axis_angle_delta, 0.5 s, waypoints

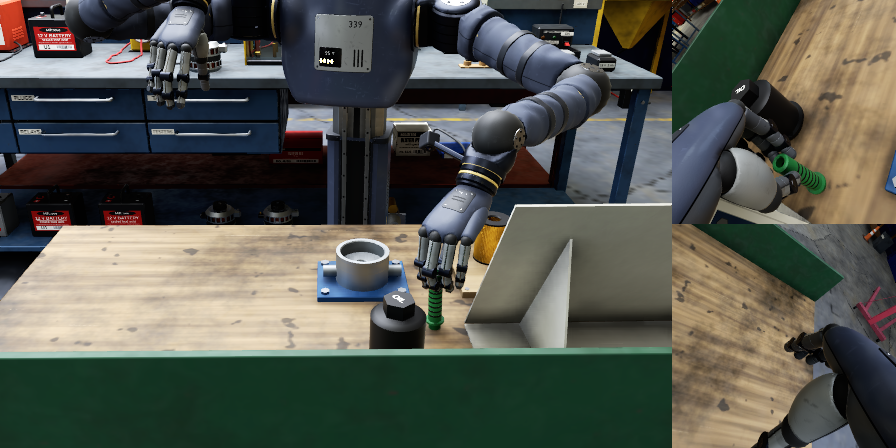R 472 -190 289, 0 0 -100, 100 0 0, 96, tips 15 -12 123, 21 106 124, 4 106 125, -13 107 122, -28 104 102. L 655 246 89, 6 -3 -100, -88 46 -6, 12, tips 15 -34 123, 21 -61 126, 4 -61 125, -13 -55 122, -28 -57 109. Camera 1455 265 551, -88 -18 -43, -21 98 1

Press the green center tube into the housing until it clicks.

right position: 0.0 0.0 0.0; rotation: 0.01 -0.03 1.00 0.1
left position: -2.6 -3.1 5.7; gripper: 0.0; thumb: 0.3 -1.8 -0.7; index: -0.1 1.4 -0.5; middle: 0.0 0.5 -0.2; ring: 0.0 0.0 0.0; little: 0.0 0.0 0.0
